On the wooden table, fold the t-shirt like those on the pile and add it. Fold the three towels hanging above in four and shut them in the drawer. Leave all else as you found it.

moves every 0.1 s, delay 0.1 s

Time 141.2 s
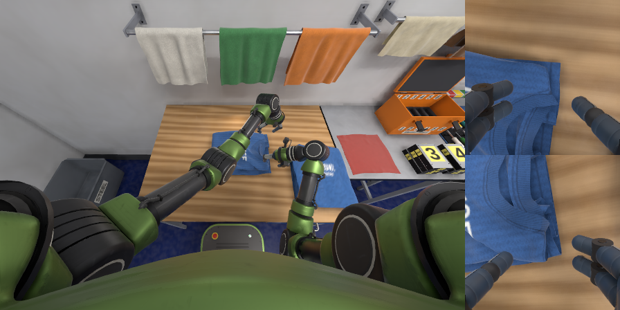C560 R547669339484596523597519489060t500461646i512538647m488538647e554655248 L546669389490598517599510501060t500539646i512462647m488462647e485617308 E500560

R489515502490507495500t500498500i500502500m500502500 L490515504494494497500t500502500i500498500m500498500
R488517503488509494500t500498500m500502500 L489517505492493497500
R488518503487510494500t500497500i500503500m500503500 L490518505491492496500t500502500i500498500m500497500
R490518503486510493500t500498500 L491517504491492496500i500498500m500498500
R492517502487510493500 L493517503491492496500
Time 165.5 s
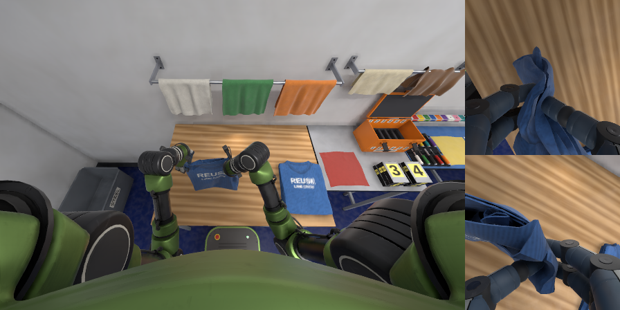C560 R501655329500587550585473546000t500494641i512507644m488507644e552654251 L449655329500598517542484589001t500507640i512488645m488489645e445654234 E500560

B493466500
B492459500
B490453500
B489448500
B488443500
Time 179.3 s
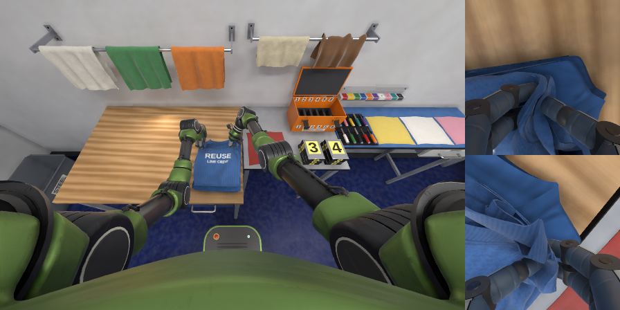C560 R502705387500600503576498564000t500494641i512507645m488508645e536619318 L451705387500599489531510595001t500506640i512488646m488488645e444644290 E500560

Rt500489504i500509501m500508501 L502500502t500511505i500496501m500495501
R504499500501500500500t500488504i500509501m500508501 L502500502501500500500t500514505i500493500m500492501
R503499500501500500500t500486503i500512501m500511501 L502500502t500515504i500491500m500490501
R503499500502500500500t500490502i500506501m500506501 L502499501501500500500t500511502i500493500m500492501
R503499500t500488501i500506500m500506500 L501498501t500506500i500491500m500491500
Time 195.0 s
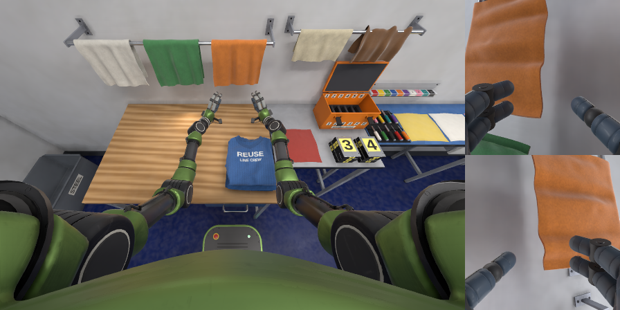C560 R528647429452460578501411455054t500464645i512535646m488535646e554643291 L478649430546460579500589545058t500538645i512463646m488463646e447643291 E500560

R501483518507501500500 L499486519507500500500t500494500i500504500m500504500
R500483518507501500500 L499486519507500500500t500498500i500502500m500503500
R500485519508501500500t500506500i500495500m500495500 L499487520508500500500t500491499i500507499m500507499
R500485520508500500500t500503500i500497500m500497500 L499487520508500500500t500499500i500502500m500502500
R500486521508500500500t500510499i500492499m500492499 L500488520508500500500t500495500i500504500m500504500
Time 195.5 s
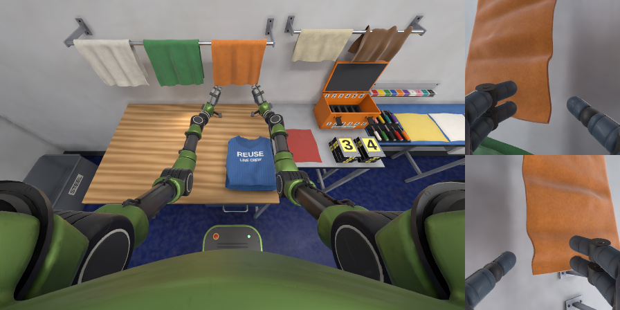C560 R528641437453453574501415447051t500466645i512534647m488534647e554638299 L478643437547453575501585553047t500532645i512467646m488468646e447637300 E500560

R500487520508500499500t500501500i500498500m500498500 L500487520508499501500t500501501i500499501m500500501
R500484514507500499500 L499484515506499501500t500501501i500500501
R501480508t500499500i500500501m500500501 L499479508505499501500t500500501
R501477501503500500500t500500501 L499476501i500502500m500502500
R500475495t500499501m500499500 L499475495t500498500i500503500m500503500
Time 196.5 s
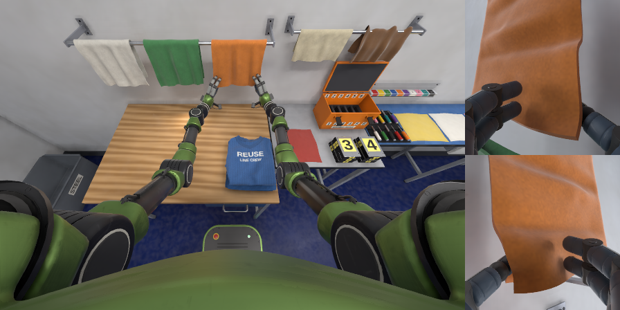C560 R528629441452446569501421439041t500470645i512529647m488529647e554633306 L478632442547446570499579561041t500529646i512471647m488471647e447632307 E500560

L500498497
hold
hold
hold
hold
R499498497 L499497497
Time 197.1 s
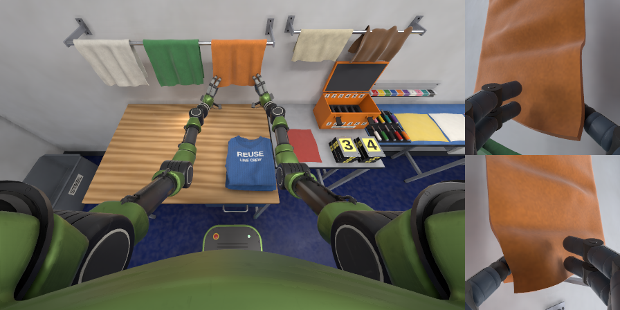C560 R528629441452446569501421439042t500470646i512529647m488529647e554634305 L478632441547446570499579561042t500530646i512471647m488471646e447632306 E500560

L499497496
hold
hold
hold
hold
hold
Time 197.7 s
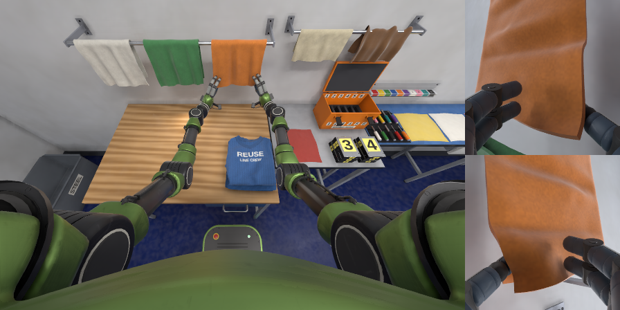C560 R528629441452446569501421439042t500470646i512529647m488529647e554634305 L478632441547446570499579561042t500530646i512471647m488471646e447633305 E500560

Rt500502500i500498500m500498500 L500499499t500498500i500502500m500502500
R500498499t500511497i500492498m500492498 Lt500494499i500505499m500504500
Rt500524492i500482495m500482495 L500500499t500497500i500504500m500503500
Rt500533484i500473490m500473490 L500501499t500493498i500506499m500505499
R500499499t500528486i500476491m500476491 Lt500483494i500514496m500513496
Rt500514495i500486496m500485496 L499501499t500496500i500505500m500504500
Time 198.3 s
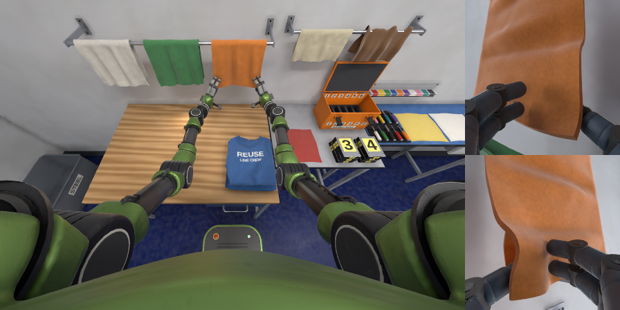C560 R528629441452446569501421439000t500494637i512511641m488510641e554634305 L478632441547446570499579561030t500524644i512477646m488476646e447632306 E500560

R500499499t500507499i500491499m500492499 L499501499t500501502m500502501
R500499499t500508498 L499501499t500497500i500503500m500503500
R500499500t500508498 L500501499t500480492i500516495m500516495
R500500500t500510497i500489497m500490497 L500501500t500469482i500525488m500525489
R500501500t500511495i500488495m500489496 L500501500t500475486i500522490m500522491
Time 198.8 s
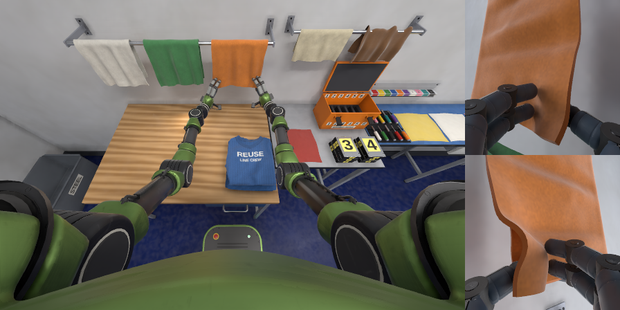C560 R528629441452446569501421439000t500494640i512511644m488510643e554634305 L477633442547446570499579561000t500507640i512490643m488489643e447632306 E500560

R500501500t500514493i500485494m500485494 L500501500i500519492m500517493
R499501501t500519489i500481491m500481491 L500501500t500482490i500518492
R499501501t500520488i500480490m500480491 L500501501i500518492
R499501501t500521487i500479489m500480490 L500501501t500480489i500519491m500516492
R499501501t500522487m500479490 L500500501
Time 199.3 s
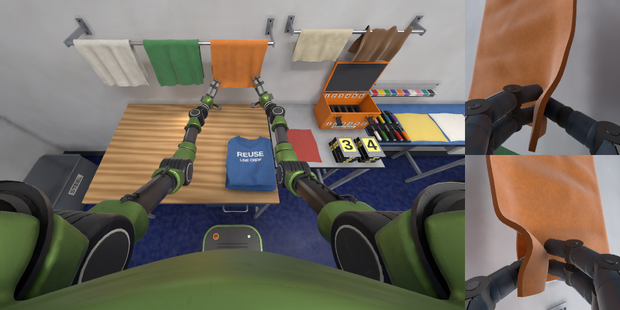C560 R528630442452446569501421439000t500494640i512510644m488509644e554633306 L477634443547446570499579561000t500505639i512492643m488493643e447631308 E500560

L500500500
Ri500478489 Lt500480488i500520490m500517492
Li500521490
Rm500479489
hold
R500499499t500522486 L500498498t500479487m500518491
hold
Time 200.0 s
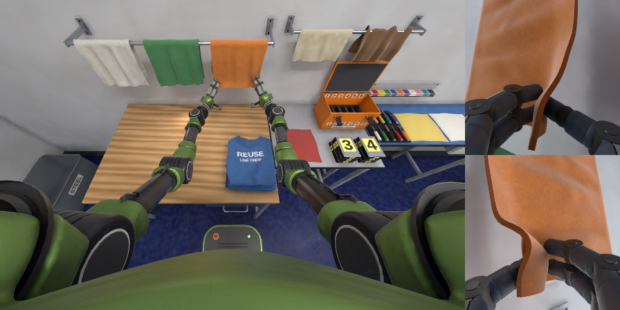C560 R527630443452446569501421439000t500494641i512510644m488509644e554632307 L478635443547446570499579561000t500505640i512492644m488493643e447630309 E500560

hold
hold
Li500521489
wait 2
R499495493499500500500 L500495493499500500500
R499492487498500500500 L500491487498500500500
R499488480496500500500 L500486478496500500500
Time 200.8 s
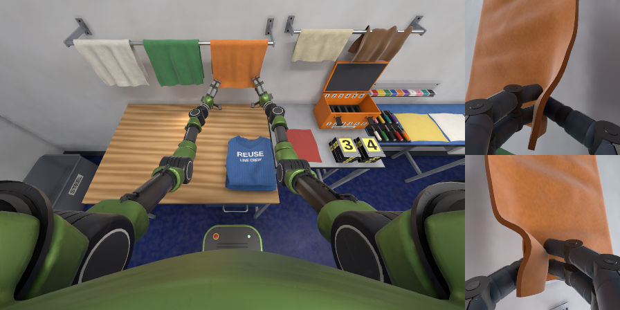C560 R527631443452446569501421439000t500494641i512510644m488509644e554632307 L478635443547446570499579561000t500505640i512492644m488494643e447630309 E500560

R500485473495500500500 L500482471495500500500
R500482469494500500500 L499479467494500500500
R500481467493500500500 L499478465493500499500
R500481466493500500500 L498478465493499499500
R500481466493501500500 L499478465493499500500
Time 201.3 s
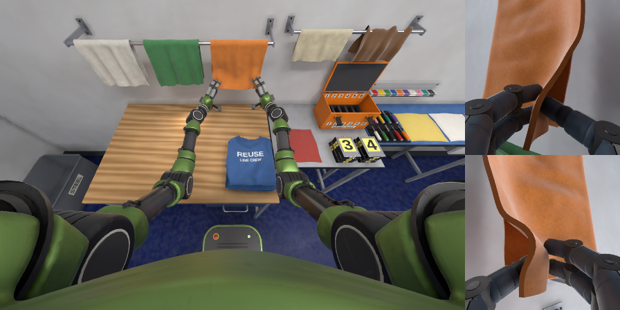C560 R527626434452451573501417444000t500494641i512510644m488509644e554640297 L478629434547451573500583556000t500505640i512492644m488494643e447640296 E500560

R500481466494501500500 L499478465494499500500
R500480466494500500500 L499478465494500500500
R501479465494500500500 L499478464494500500500
R501479465494500500500 L499477464494500500500
R500479465494500500500 L499477465494500500500
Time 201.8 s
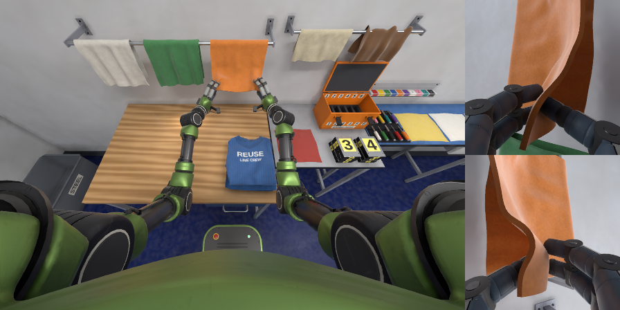C560 R527619421452458577500412452000t500494641i512510644m488509644e554646285 L478621421547458578500588548000t500505640i512492644m488494643e446646284 E500560

R500479465494500500500 L500477465494500500500
R500479465494500500500 L500477465494500500500
R500479464494500500500 L500477465494500500500
R500480464494500500500 L500477465494500500500
R500479464494500500500 L500478464494500500500
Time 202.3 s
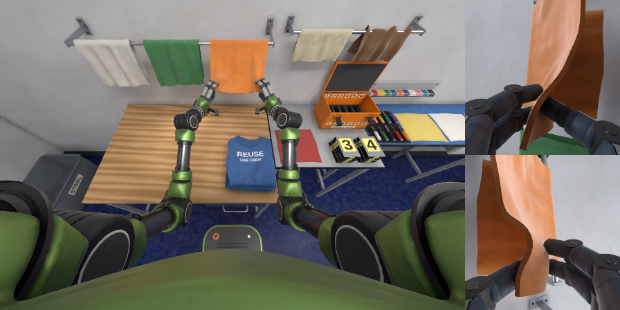C560 R528611408453465581500408460000t500494641i512510644m488509644e554649277 L478613408546465581499592540000t500505640i512492644m488494643e446650276 E500560

R499480464494500500500 L500478464494500500500
R499480464495500500500 L500478464495500500500
R499481464495499500500 L500479464495500500500
R499480464496499500500 L499478464496500499500
R499480464496499500500 L499479464496500500500
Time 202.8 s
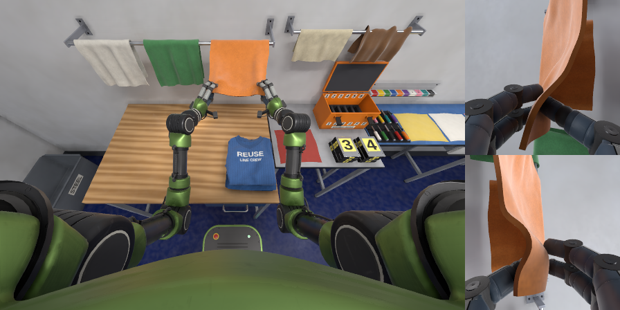C560 R528604395453471583500406467000t500494641i512510644m488509644e554651271 L478605395546471584499595533000t500505640i512492644m488494643e446651270 E500560

R498481464496500500500 L498479464496500500500
R497482464495500500500 L498480464496501500500
R497483463495500500500 L497482463495501500500
R496485462496500500500 L496484462
R495488461496500500500 L496487461496500500500
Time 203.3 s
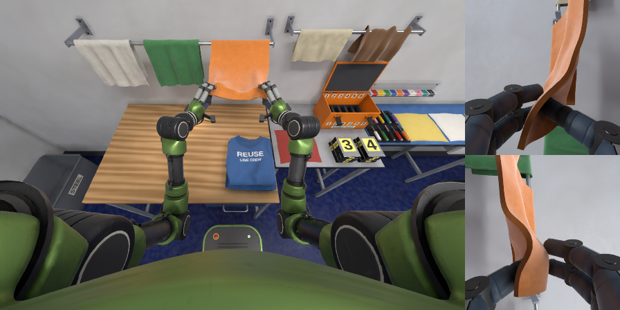C560 R527597382453476585500404473000t500494641i512510644m488509644e554652267 L477597381546476585500596527000t500505640i512492644m488494643e445652266 E500560

R494491460 L494490461
R493493461 L493492461498500500500
R492495466499499500500 L492495466
R491497473499499500500 L492497473
R493498483 L494499482
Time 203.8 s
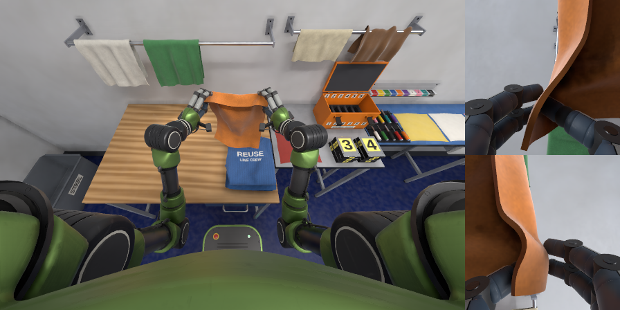C560 R525594368453480586500403477000t500494641i512510644m488509644e553654260 L475594367546480586500597523000t500505640i512492644m488494643e445654259 E500560

hold
hold
L500499499499500500500
L500499499
hold
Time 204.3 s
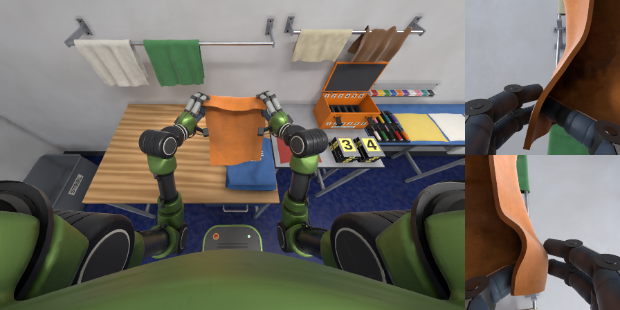C560 R523593364452480586500403477000t500494641i512510644m488509644e553654257 L474594363546480586500597523000t500505640i512492644m488494643e444654256 E500560

hold
hold
hold
hold
hold
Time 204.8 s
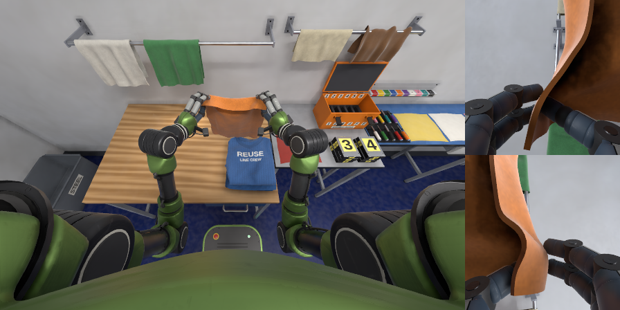C560 R523593364452480586500403477000t500494641i512510644m488509644e553654257 L474594363546481586500598522000t500505640i512492644m488494643e444654256 E500560

hold
hold
hold
hold
hold
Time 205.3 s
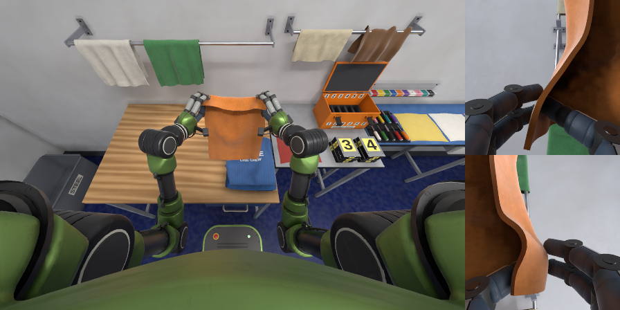C560 R523593364452480586500403477000t500494641i512510644m488509644e553654257 L474594363546481586500598522000t500505640i512492644m488494643e444654256 E500560

hold
hold
hold
hold
hold
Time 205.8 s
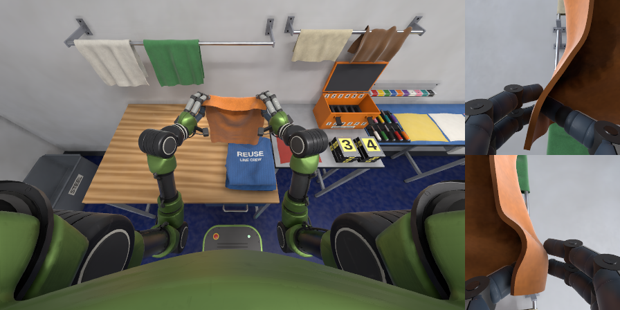C560 R523593364452480586500403477000t500494641i512510644m488509644e553654257 L474594363546481586500598522000t500505640i512492644m488494643e444654256 E500560

hold
hold
hold
hold
hold
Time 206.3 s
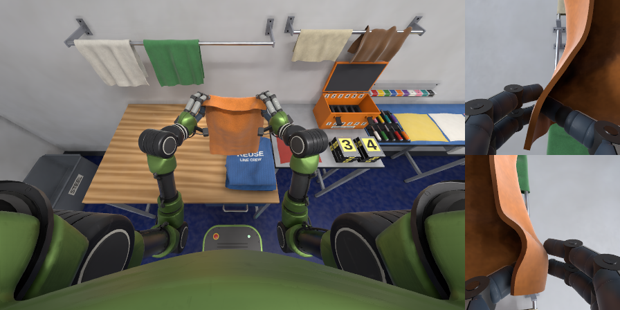C560 R523593364452480586500403477000t500494641i512510644m488509644e553654257 L474594363546481586500598522000t500505640i512492644m488494643e444654256 E500560

hold
hold
hold
hold
hold
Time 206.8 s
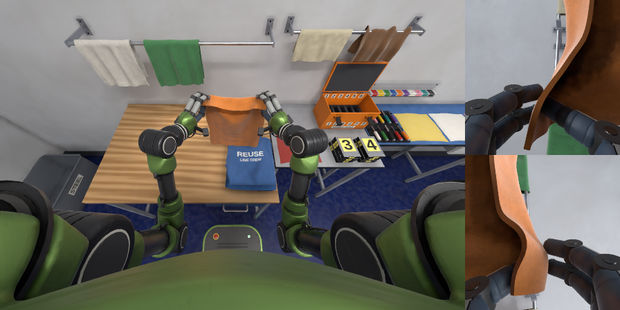C560 R523593364452480586500403477000t500494641i512510644m488509644e553654257 L474594363546481586500598522000t500505640i512492644m488494643e444654256 E500560

hold
hold
hold
hold
hold
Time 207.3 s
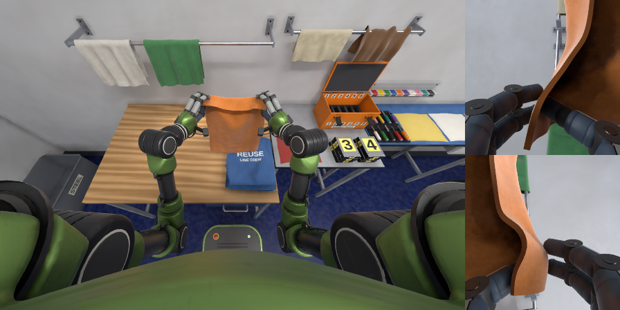C560 R523593364452480586500403477000t500494641i512510644m488509644e553654257 L474594363546481586500598522000t500505640i512492644m488494643e444654256 E500560

hold
hold
hold
hold
hold
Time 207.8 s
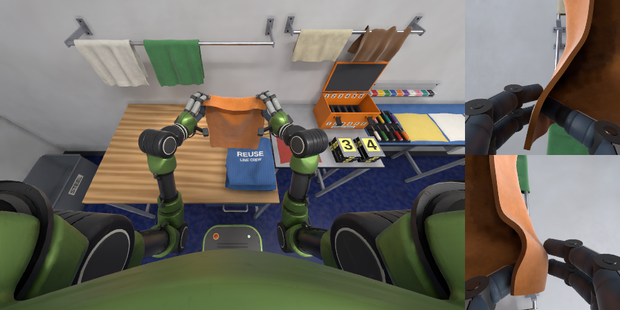C560 R523593364452480586500403477000t500494641i512510644m488509644e553654257 L474594363546481586500598522000t500505640i512492644m488494643e444654256 E500560

hold
hold
hold
hold
hold
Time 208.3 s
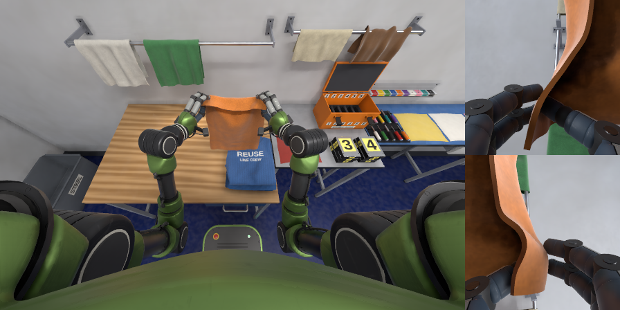C560 R523593364452480586500403477000t500494641i512510644m488509644e553654257 L474594363546481586500598522000t500505640i512492644m488494643e444654256 E500560

hold
hold
hold
hold
hold
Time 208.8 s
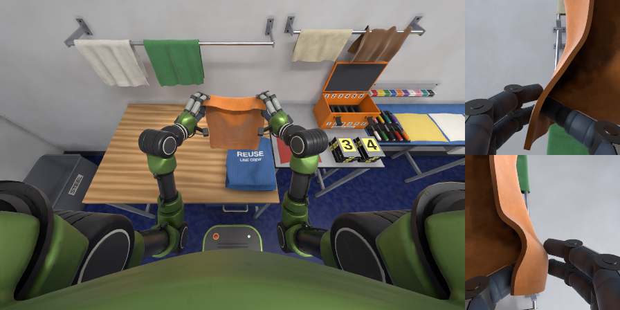C560 R523593364452480586500403477000t500494641i512510644m488509644e553654257 L474594363546481586500598522000t500505640i512492644m488494643e444654256 E500560

hold
hold
hold
hold
hold
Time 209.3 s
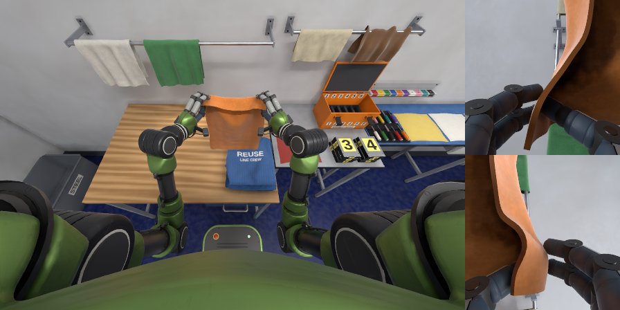C560 R523593364452480586500403477000t500494641i512510644m488509644e553654257 L474594363546481586500598522000t500505640i512492644m488494643e444654256 E500560

hold
hold
hold
hold
hold
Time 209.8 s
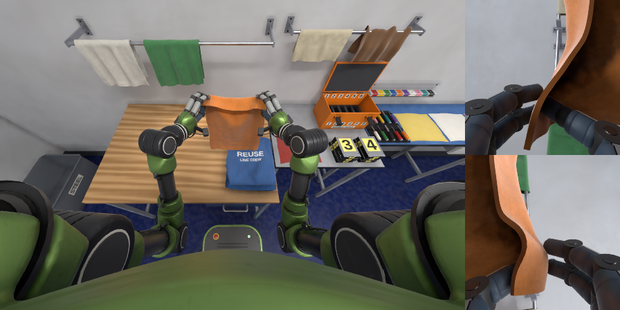C560 R523593364452480586500403477000t500494641i512510644m488509644e553654257 L474594363546481586500598522000t500505640i512492644m488494643e444654256 E500560

hold
hold
hold
hold
hold
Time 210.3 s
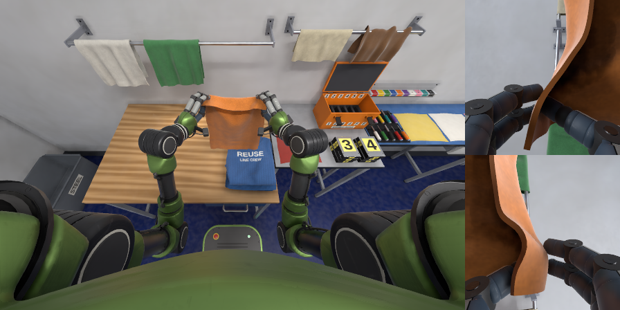C560 R523593364452480586500403477000t500494641i512510644m488509644e553654257 L474594363546481586500598522000t500505640i512492644m488494643e444654256 E500560

hold
hold
hold
hold
hold
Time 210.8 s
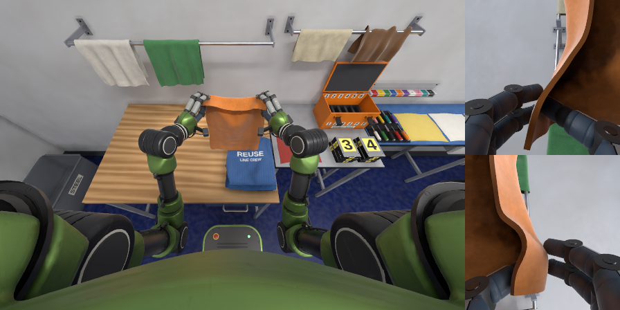C560 R523593364452480586500403477000t500494641i512510644m488509644e553654257 L474594363546481586500598522000t500505640i512492644m488494643e444654256 E500560

hold
hold
hold
B499507500
B497519500
R497499498500500500500 B495533500
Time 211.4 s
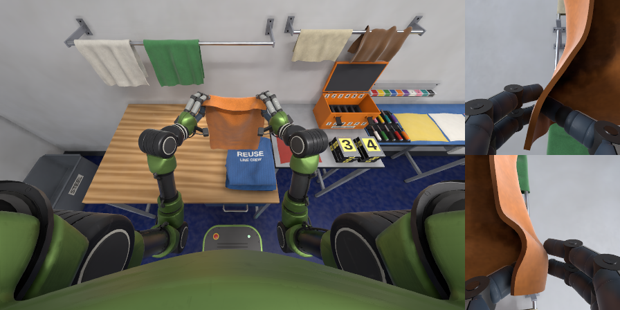C560 R523594364452480586500403477000t500494641i512510644m488509644e552654257 L473594363546481586499598522000t500505640i512492644m488494643e443654256 E500560

B493545500
B491555500
B490560500
B490561500
B491557500
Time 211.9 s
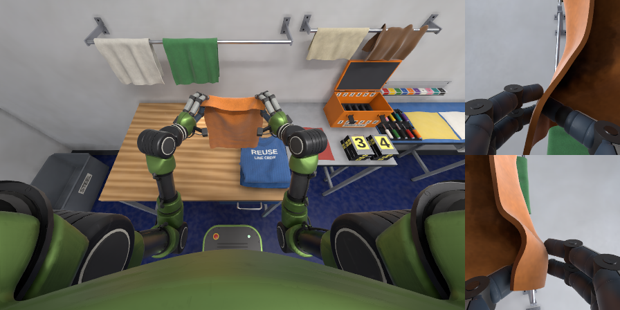C560 R523593363452480585500403477000t500494641i512510644m488509644e553654257 L473594363546480587500598522000t500505640i512492644m488494643e444654256 E500560

B493550500
B494539500
B496526500
B498512500
hold
